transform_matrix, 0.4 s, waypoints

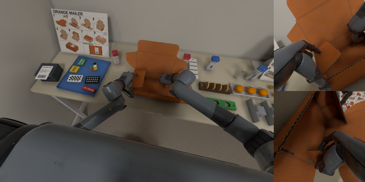R 569 -91 39, 39 -24 -89, 31 94 -12, 0, tips 18 37 107, 25 55 107, 6 45 60, -14 42 57. L 495 122 86, 31 -20 -93, -95 4 -32, 69, tips 17 13 122, 28 -100 125, 6 -44 75, -13 -40 67. Base. Camera 110 15 672, 49 10 -87, 21 -98 0
right matrix: -0.866 0.308 0.394 0.569 0.227 0.944 -0.238 -0.091 -0.445 -0.117 -0.888 0.039; gripper: 0.000; thumb: 0.018 0.037 0.107; index: 0.025 0.055 0.107; middle: 0.006 0.045 0.060; ring: -0.014 0.042 0.057
left matrix: -0.100 -0.945 0.310 0.495 -0.979 0.038 -0.200 0.122 0.178 -0.324 -0.929 0.086; gripper: 0.069; thumb: 0.017 0.013 0.122; index: 0.028 -0.100 0.125; middle: 0.006 -0.044 0.075; ring: -0.013 -0.040 0.067
base: 0.000 0.000 0.000

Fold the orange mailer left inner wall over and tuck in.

right matrix: -0.875 0.303 0.377 0.570 0.223 0.944 -0.241 -0.093 -0.430 -0.127 -0.894 0.024; thumb: 0.020 0.053 0.100; index: 0.024 0.043 0.100; middle: 0.006 0.045 0.063; ring: -0.013 0.042 0.057
left matrix: -0.198 -0.942 0.269 0.498 -0.966 0.141 -0.218 0.115 0.168 -0.303 -0.938 0.081; gripper: 0.053; thumb: 0.017 0.012 0.122; index: 0.027 -0.094 0.126; ring: -0.013 -0.041 0.066
